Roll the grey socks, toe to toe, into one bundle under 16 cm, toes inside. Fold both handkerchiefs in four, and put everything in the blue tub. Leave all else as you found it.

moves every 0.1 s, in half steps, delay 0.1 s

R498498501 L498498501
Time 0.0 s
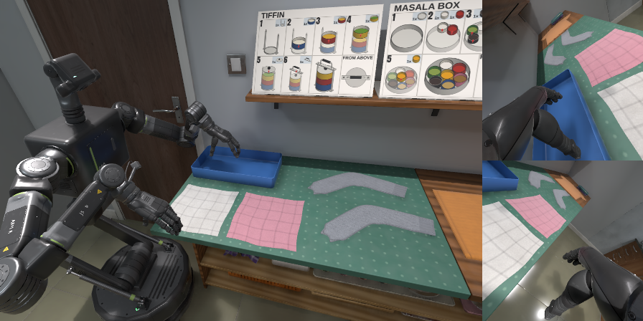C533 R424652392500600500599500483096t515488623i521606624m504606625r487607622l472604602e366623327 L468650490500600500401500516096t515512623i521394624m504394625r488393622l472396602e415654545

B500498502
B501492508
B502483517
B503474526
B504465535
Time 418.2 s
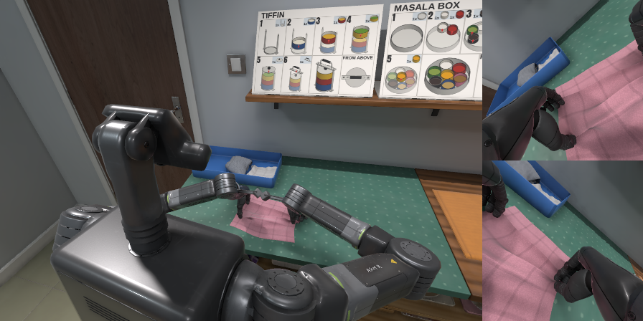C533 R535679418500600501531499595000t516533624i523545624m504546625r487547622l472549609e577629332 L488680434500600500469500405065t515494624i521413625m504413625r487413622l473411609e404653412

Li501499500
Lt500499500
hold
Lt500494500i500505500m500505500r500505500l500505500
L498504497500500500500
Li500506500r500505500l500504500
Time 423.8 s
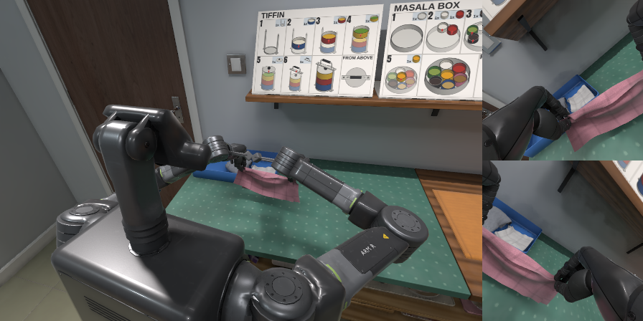C533 R534643434510597523538475589000t515533624i523545624m504545625r487547622l472549609e574617344 L489643454510597523462525411000t517465624i522450625m504451626r487453622l473451610e403636421

hold
hold
hold
hold
hold
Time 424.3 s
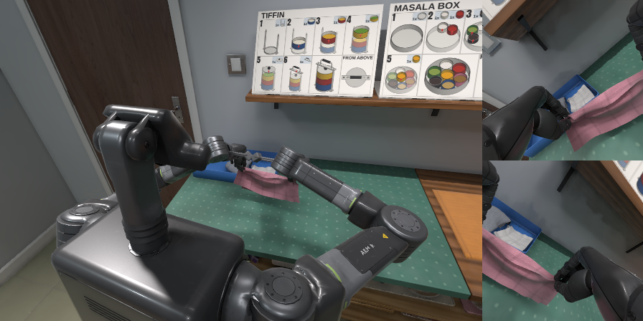C533 R535643434510597523539475589000t515533624i523545624m504545625r487547622l472549609e574617344 L489643454510597523462525411000t517465624i522450625m504451626r487453622l473451610e403636421

hold
hold
hold
hold
hold
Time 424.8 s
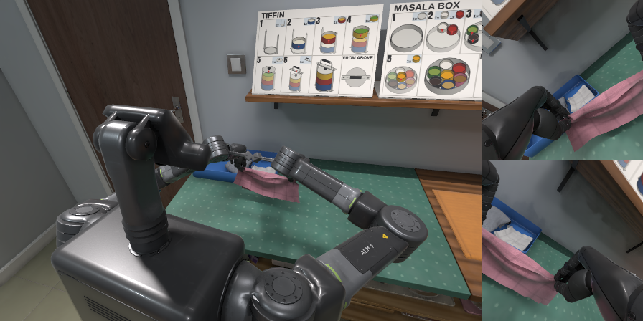C533 R534643434510597523539475589000t515533624i523545624m504545625r487547622l472549609e574617344 L489643454510597523462525411000t517465624i522450625m504451626r487453622l473451610e403636421

hold
hold
hold
hold
hold
hold
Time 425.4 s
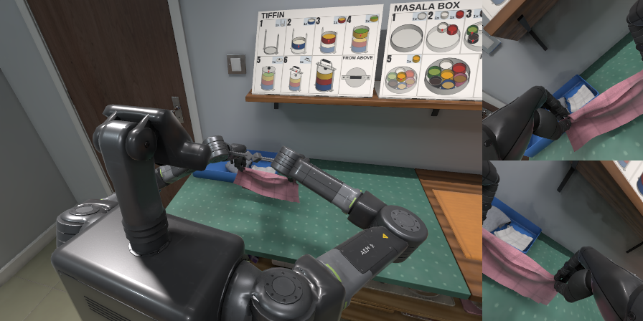C533 R534643434510597523539475589000t515533624i523545624m504545625r487547622l472549609e574617344 L489643454510597523462525411000t517465624i522450625m504451626r487453622l473451610e403636421

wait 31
B499506502
B498517505
B497531509
B496544513
B495554516
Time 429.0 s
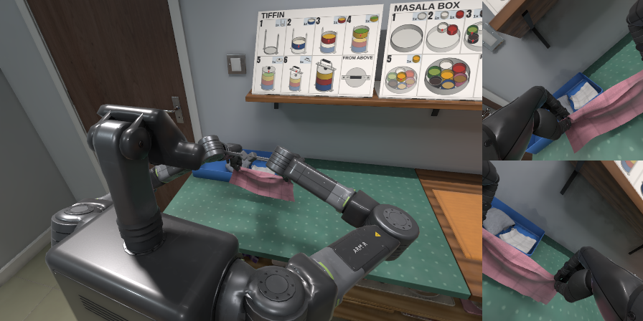C533 R528643437509597523538475589000t515533624i523545624m504545625r487547622l472549609e567617348 L482643456509597523463525411000t517465624i522450625m504452626r487453622l473451610e395636422

B493561518
B493563518
B493563518
B493561518
B494555517
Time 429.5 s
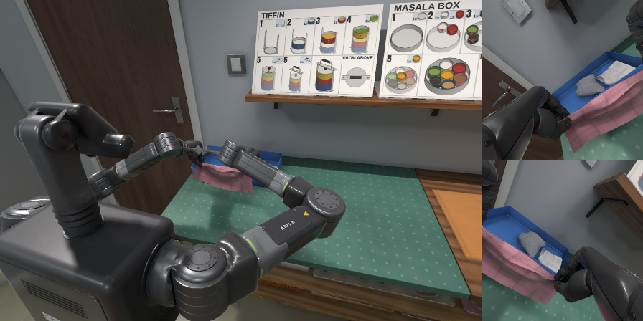C533 R489643451509597523532475591000t515533624i523545624m504545625r487547622l472549609e535617364 L442643467508597524468525409000t517465624i522450625m504452626r487453622l473451610e359636428

B495545514
B497534510
B498521506
hold
hold
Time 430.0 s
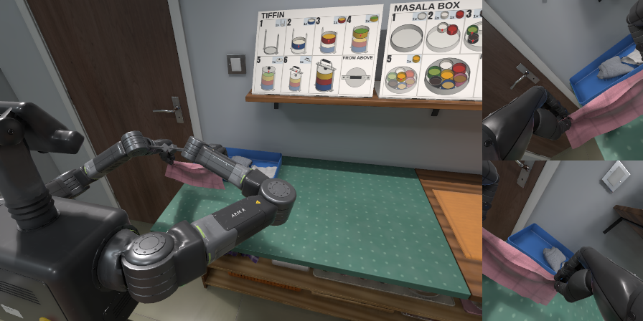C533 R461643459508597524528475593000t515533624i523545624m504545625r487547622l472549609e512617374 L414643473508597524473525407000t517465624i522450625m504451626r487453622l473451610e333636430

hold
hold
hold
hold
hold
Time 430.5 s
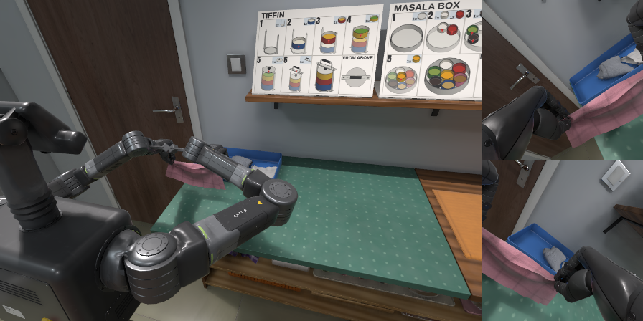C533 R462643459507597524528475593000t515533624i523545624m504545625r487547622l472549609e512617374 L415643473507597524473525407000t517465624i522450625m504451626r487453622l473451610e333636430

hold
hold
hold
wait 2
R499500503 L499500503
R504508521506500498500 L504508521506500498500
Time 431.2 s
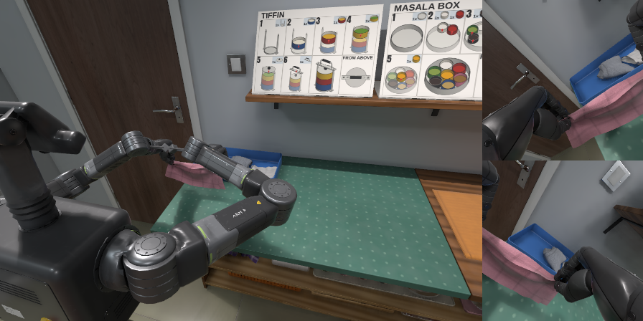C533 R462643459507597524528475593000t515533624i523545624m504545625r487547622l472549609e512617374 L414643473507597524473525407000t517465624i522450625m504451626r487453622l473451610e333636430

R509520539512500497500 L509520539512500497500
R509538542516500494500 L510538541514502496500
R506550527516500494500 L506550527516502494500
R498556497512500497500 L496558498514500496500
R490556471511500498500 L488558472509500496500
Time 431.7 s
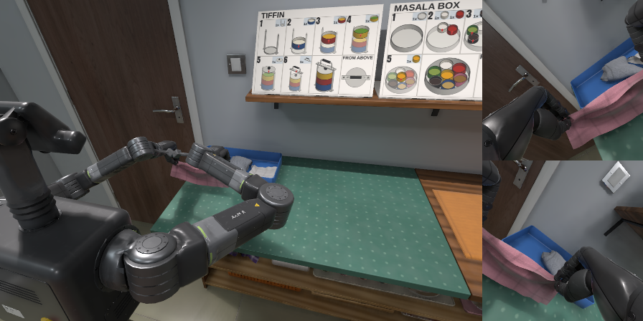C533 R464650466510594532527467590000t515533624i523545624m504545625r487547622l472549609e510622375 L416650481509594532473533410000t517465624i522450625m504452626r487453622l473451610e332640428

R485558452509500499500e510534472 L483558453508500497500
R483558449508500497500 L483556449506500498500
R485554448506500498500 L485554448506500498500e470532472
R484554446506500498500 L484554446506500498500e471530474
R482550444506500498500 L482550444506500498500
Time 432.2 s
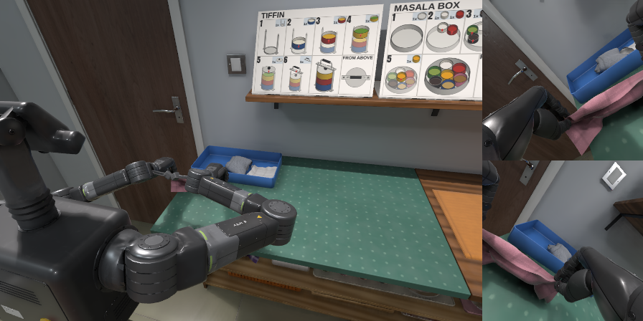C533 R461662458512592538526460588000t515533624i523545624m504545625r487547622l472549609e512631368 L414662473511592538473539412000t517465624i522450625m504452626r487453622l473451610e325649421

R482546440 L482544440
R481538438502500499500 L481538438503500498500
R481532438502500499500e502520477 L481532438
R482526444e502516482 L482526444
R487518456e503512486 L487518456
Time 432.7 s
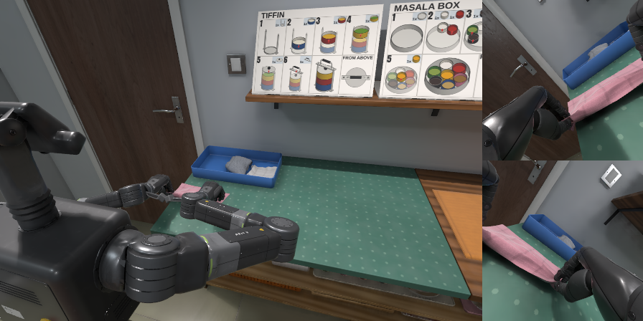C533 R457675443513590542526457586000t515533624i523545624m504545625r487547622l472549609e513639362 L409675457513590542474544414000t517465624i522450625m504452626r487453622l473451610e318657413

R492510474 L491510475
L495502489
hold
hold
R499498498
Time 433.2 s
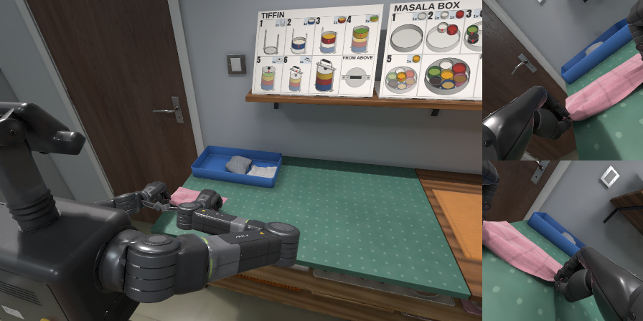C533 R455677437513590542526456586000t515533624i523545624m504545625r487547622l472549609e514641360 L407677451513590542474544414000t517465624i522450625m504452626r487453622l473451610e316659411

hold
Lm500507496
Lt499490497i499502499m500498499r499492501l498493501
Lt498508500i500483502m500485500r499480502l497479502
L499496498t498522500i500471500m500467501r498468500l499471501
L497494495t499525501i499472500m500473500r501478499
L485490481503508501500t500517500i499481498m500485498
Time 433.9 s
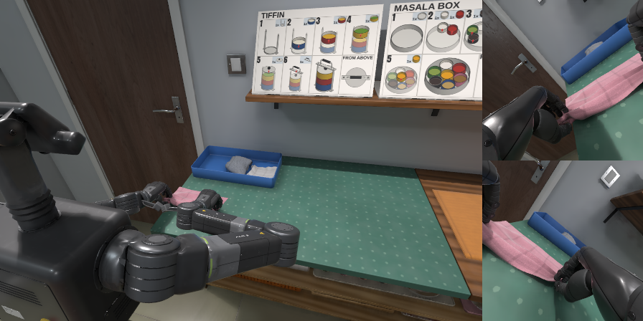C533 R455677437513590542526456586000t515533624i523545624m504545625r487547622l472549609e514641360 L407677451513590542474543414032t515477624i522431627m504429627r486428623l470427612e316659411

L471488464503516501500t500509500m500494498r502493499l502492498
L465486461504526499500e425466485
L466486470505532497500t500501500
L470488484506538494500t500499500
L476492492504540492500
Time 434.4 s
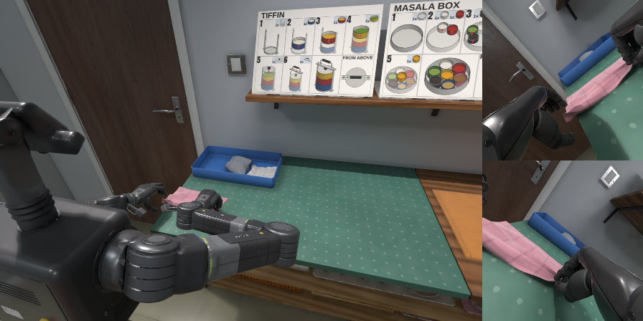C533 R455677437513590542526456586000t515533624i523545624m504545625r487547622l472549609e514640360 L401674445521588542459547422056t515489624i521418625m504418625r488418621l473416609e304653408

L478494503504540492500
L481498508502538492500
L481500515501538490500
L484500520502538489500
L484502523502538489500
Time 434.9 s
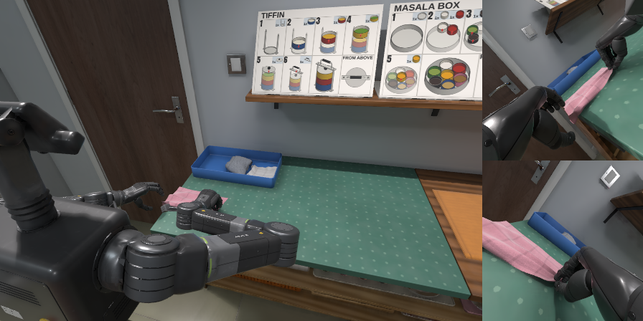C533 R455677437513590542526456586000t515533624i523545624m504545625r487547622l472549609e514641360 L397674446540585534440552440055t515488624i521418625m504418625r488417621l473416609e286640402

L486502522502538489500
L486502522502538489500
L488502522502538489500
L488502522502538489500
L487500523502538489500
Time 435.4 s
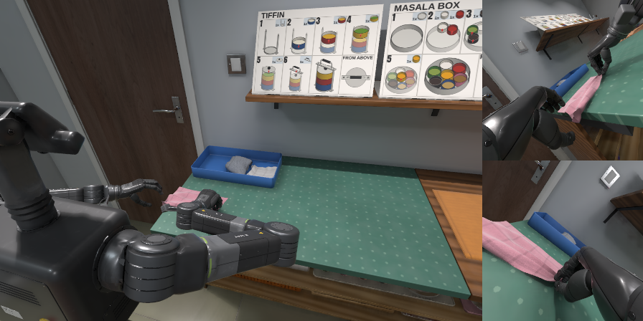C533 R455677437513590542526456586000t515533624i523545624m504545625r487547622l472549609e514641360 L394675451556580520429559462055t515488624i521418625m504418625r488417621l473416609e282630403

L486500522503538491500
L489502519502536492500
L491502516500532493500
L493502512501526494500
L496500505501516497500
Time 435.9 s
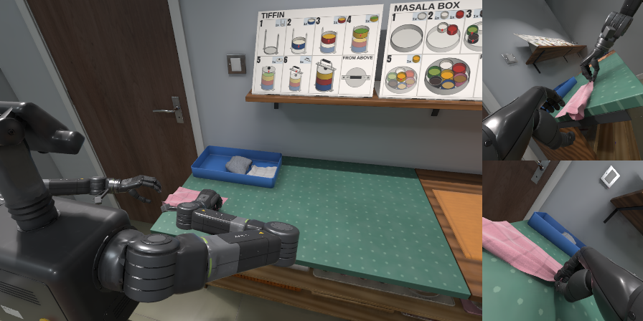C533 R455677437513590542526456586000t515533624i523545624m504545625r487547622l472549609e514641360 L392675456565576505426565483055t515488624i521418625m504418625r488417621l473416609e286623410

hold
hold
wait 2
L502496499
L504496499
hold
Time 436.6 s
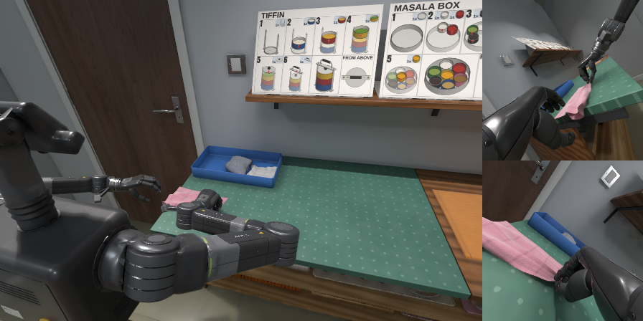C533 R455677437513590542526456586000t515533624i523545624m504545625r487547622l472549609e514641360 L391675457566575501426566488055t515488624i521418625m504418625r488417621l473416609e288623412

L503498498
hold
hold
L504494495499488506500t500495500i500506500m500505500r500506500l500505500
L509490492498476511500i500510500m500510500r500510500l500510500
L512488489497468514500t500495500i500505500m500505500r500505500l500504500
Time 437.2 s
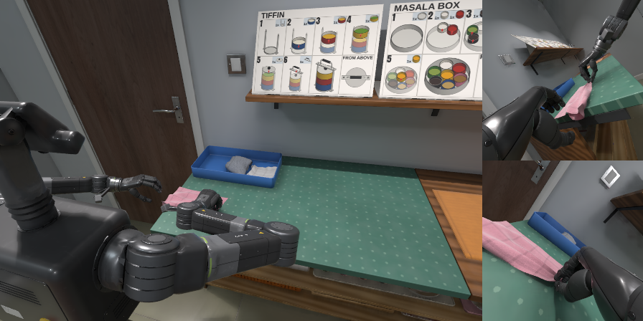C533 R455677437513590542526457586000t515533624i523545624m504545625r487547622l472549609e514641360 L392675456564576503425564484050t515486624i521421625m504421625r488421622l473419609e287623412

L512488489496466515500t500496500i500505500m500505500r500505500l500504500
L514488488494464516500t500496500l500502500
L512486489495464518500t500496500l500503500
L514486488497464517500t500496500i500502500
L512486489497464517500t501488498i500506499m501504499
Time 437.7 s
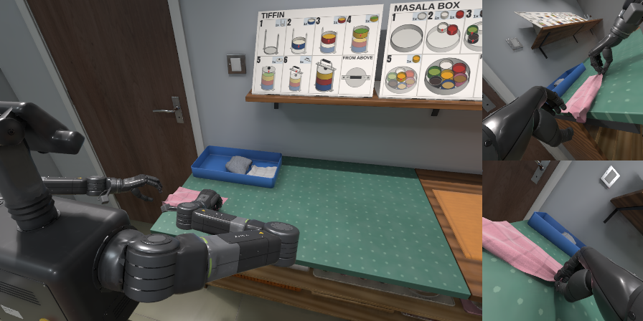C533 R455677437513590542526456586000t515533624i523545624m504545625r487547622l472549609e514641360 L394673455551585516425553460037t515480624i521428625m504428625r488428622l473425609e284619410

L514488488494464516500t500497500i500501500m500501500
L515488490494464516500t500502500i500498500
L516492492494464516500m500498501e533496531
L516492492494466516500e541496537
L516494492492466517500
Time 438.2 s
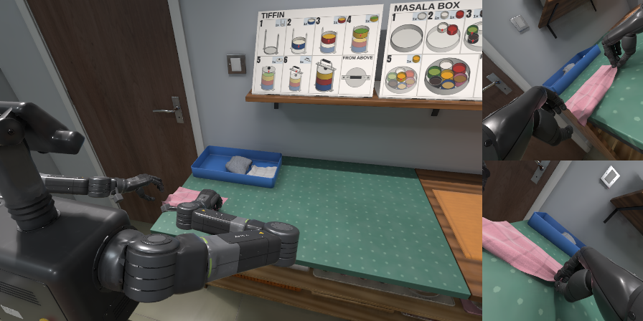C533 R455677437513590542526456586000t515533624i523545624m504545625r487547622l472549609e514640360 L397671453533591525435541436034t515477624i521428625m504428625r488428622l473425609e289617414

L518494491491464516500
L519494492490464514500
L520498494489464512500
L522504493486466512500
L524508493486466512500
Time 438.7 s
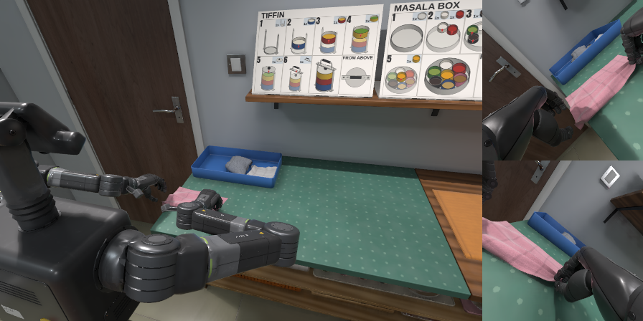C533 R455677437513590542526456586000t515533624i523545624m504545625r487547622l472549609e514641360 L401671452515596523453527416035t515478624i521428625m504428626r488428622l473425609e302618424

L523514495485468510500e573506531
L520524494487472509500e566508523
L512532497492482506500
L505536497
L501524497
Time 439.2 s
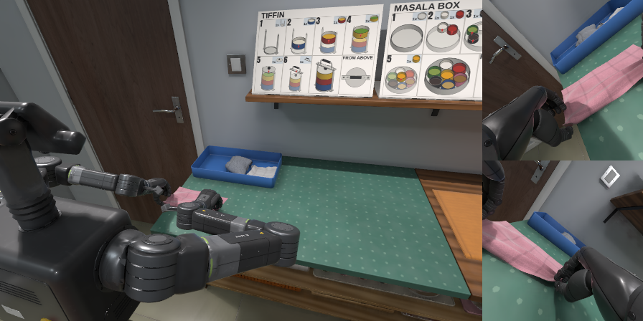C533 R455677437513590542526456586000t515533624i523545624m504545625r487547622l472549609e514641360 L405677450504599515471515405035t515478624i521428625m504428626r488428622l473425609e318621431

hold
L499500498
hold
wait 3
L497496499
hold
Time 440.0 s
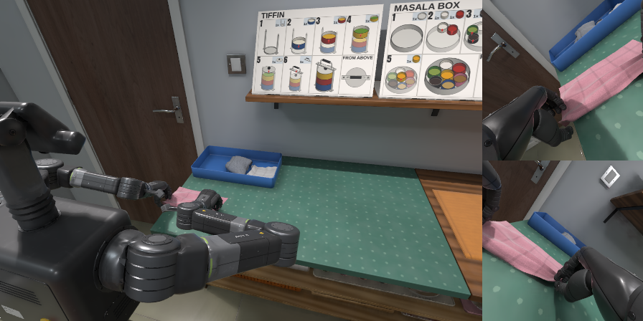C533 R455677437513590542526456586000t515533624i523545624m504545625r487547622l472549609e514641360 L405679450504599515471515405035t515478624i521428625m504428626r488428622l473425609e318623430

hold
hold
L499500498t500498500i500502500m500503499r500503500l500502500
L500502500t500495500i500504500m500506499r500505500l500504500
Lm500505500r500505500l500505500
L500502500t500496500i500504500m500504500r500505500l500505500
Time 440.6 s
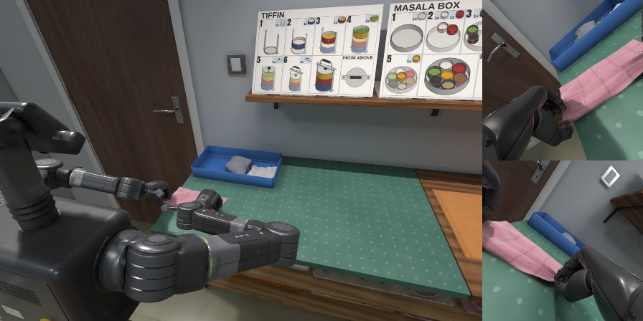C533 R455677437513590542526456586000t515533624i523545624m504545625r487547622l472549609e514641360 L405679450504599515471515405033t515477624i521429625m504430625r488429622l472427609e318623430

L500502500t500497500i500504500m500504500r500505500l500505500
L500502500t500497500i500504500m500505500r500505500l500505500
Lt500496500i500504500m500504500r500505500l500505500
Li500504500m500504500r500505500l500506500
L500500500t499496500i500504500m500505500r500505500l500506500
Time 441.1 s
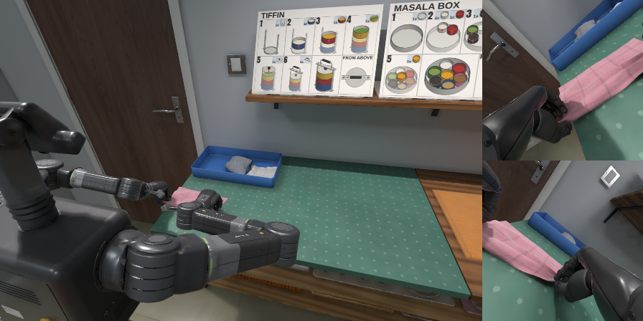C533 R455677437513590542526456586000t515533624i523545624m504545625r487547622l472549609e514641360 L405680451504599515471515405019t516471624i521436625m504438625r488438622l472435609e318623430

Lt499496500i500504500r500505500l500506500
Lt500496500i500504500m500505500r500505500l500506500
Lt500496500i500505500m500505500r500505500l500506500
Lt500496500i500505500m500505500r500505500l500506500
Lt500496500i500505500m500505500r500505500l500506500
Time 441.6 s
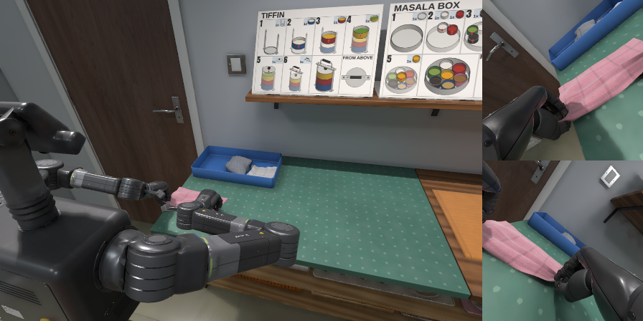C533 R455677437513590542526456586000t515533624i523545624m504545625r487547622l472549609e514641360 L405681451504599515471515405006t515465624i521442625m504445625r488446622l472445610e318623430

Lt500495500i500506500m500505500r500505500
Lt500495500i500507499m500505500r500504500
Lt500494500i500508499m500505500
Li500504499m500502499
Lt501488496i500509497m500504497
